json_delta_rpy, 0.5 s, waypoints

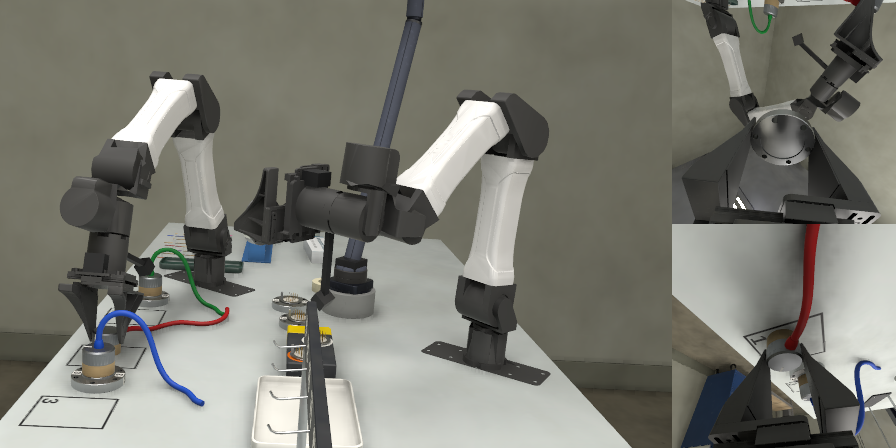R 439 -153 27, 30 19 -93, -50 87 2, 41. L 332 38 217, -7 -100 2, 100 -7 -1, 69. Camera 1120 664 424, -83 -52 -19, -54 84 8

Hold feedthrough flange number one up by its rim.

{"right": {"position": {"x": 1.9, "y": 0.5, "z": -0.2}, "grip": 0.80}, "left": {"position": {"x": 0.1, "y": 0.0, "z": 0.0}, "rotation": {"roll": 0.0, "pitch": 0.2, "yaw": 0.6}, "grip": 0.79}}
